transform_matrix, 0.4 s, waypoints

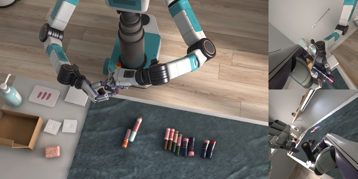R 572 59 111, -36 93 -10, 93 35 -12, 1, tips 15 31 122, 16 60 122, 7 33 70, -8 29 64, -17 31 56. L 567 73 173, 11 -43 -90, 1 90 -43, 31, tips 15 -14 122, 15 -84 123, 6 -37 86, -8 -31 78, -18 -32 70. Camera 1155 315 1326, -44 -12 -89, -21 98 -3
right matrix: 0.079 0.930 -0.359 0.572 0.134 0.346 0.928 0.059 0.988 -0.122 -0.097 0.111; gripper: 0.001; thumb: 0.015 0.031 0.122; index: 0.016 0.060 0.122; middle: 0.007 0.033 0.070; ring: -0.008 0.029 0.064; little: -0.017 0.031 0.056
left matrix: -0.994 0.012 0.112 0.567 -0.037 0.903 -0.429 0.073 -0.106 -0.430 -0.896 0.173; gripper: 0.031; thumb: 0.015 -0.014 0.122; index: 0.015 -0.084 0.123; middle: 0.006 -0.037 0.086; ring: -0.008 -0.031 0.078; little: -0.018 -0.032 0.070

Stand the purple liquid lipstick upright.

right matrix: -0.056 0.907 -0.417 0.567 0.276 0.415 0.867 0.044 0.960 -0.067 -0.273 0.108; gripper: 0.000; thumb: 0.017 0.048 0.116; index: 0.019 0.043 0.117; ring: -0.008 0.029 0.063; little: -0.017 0.031 0.057
left matrix: -0.969 0.243 0.039 0.562 0.220 0.927 -0.304 0.056 -0.110 -0.286 -0.952 0.178; index: 0.015 -0.080 0.123; middle: 0.006 -0.037 0.087; little: -0.018 -0.033 0.070
